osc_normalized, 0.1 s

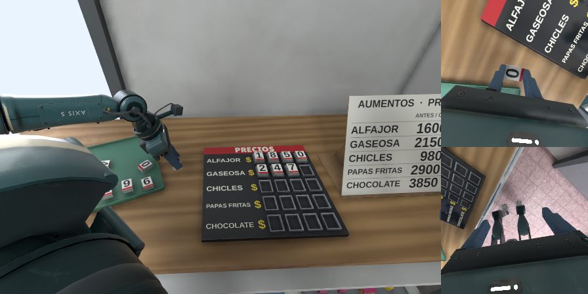R 396 -129 274, 0 0 -100, 0 -100 0, 110. L 359 446 77, 33 -20 -92, -53 -85 0, 37. Base. Head 40 40. Camera 94 55 508, 59 49 -64, 64 -77 0

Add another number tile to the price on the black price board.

[0.000, 0.000, 0.000, 0.000, 0.000, 0.000, -1.00, 0.111, -0.126, -0.001, 0.007, 0.008, -0.031, 1.00, 0.000, 0.000, 0.000, 0.000, 0.000]
